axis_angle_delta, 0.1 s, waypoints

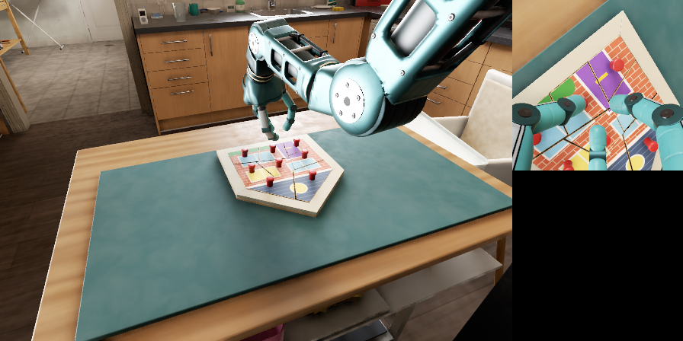R 567 -48 94, -2 -32 -95, -96 -26 11, 30, tips 0 -23 153, 20 12 153, -21 12 152. Base. Camera -10 289 436, 74 -35 -58, -44 -90 -1

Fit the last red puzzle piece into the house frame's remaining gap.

position: -11.3 -10.9 3.1; rotation: 0.42 -0.77 -0.48 29.1; gripper: 3.0; thumb: 0.0 0.0 0.0; index: 0.1 0.1 0.1; middle: 0.0 -0.1 0.0
base: 0.0 0.0 0.0
